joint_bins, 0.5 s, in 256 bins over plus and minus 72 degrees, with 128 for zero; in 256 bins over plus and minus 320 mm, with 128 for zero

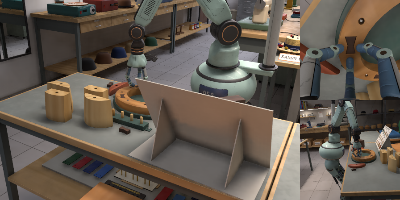R joints 50 29 120 13 28 -80, 256 -318 66, 0 2 -100, 94 33 1, 29, tips 0 -22 146, 20 12 146, -19 11 146. Torso joints 290. Base. Camera 1464 437 591, -80 -45 -39, -50 87 2

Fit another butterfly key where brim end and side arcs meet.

128 126 128 127 130 129 54 128 129 128 127 127 128 128 128 128 128 128 128 128
